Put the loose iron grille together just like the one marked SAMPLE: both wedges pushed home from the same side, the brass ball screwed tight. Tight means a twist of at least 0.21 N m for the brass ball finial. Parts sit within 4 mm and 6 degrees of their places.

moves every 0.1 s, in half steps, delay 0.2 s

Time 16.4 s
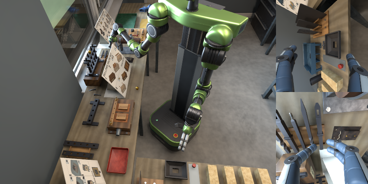C550 R424779626506596472599492491025t500478645i512520646m488520646e492749577 L553780366462556426518583553126t500575645i512426647m488426647e607763471

R502566500
R502558500
R502548500
R502532500
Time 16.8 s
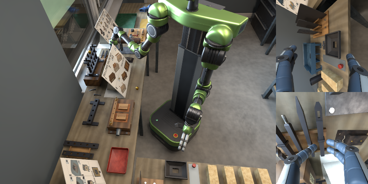C550 R424789626506596472599492492025t500478645i512520646m488520646e493751576 L553780366462556426518583553126t500575645i512426647m488426647e607763471

R502518500
R502508500
hold
hold
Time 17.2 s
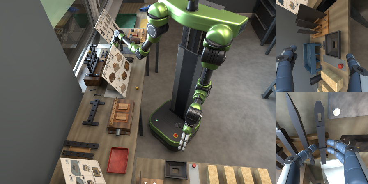C550 R424796626505596472599492492024t500479645i512520646m488520646e494751575 L553780366462556426518583553126t500575645i512426647m488426647e607763471

hold
hold
Rt500498501
hold
Rt500503500i500496500m500496500
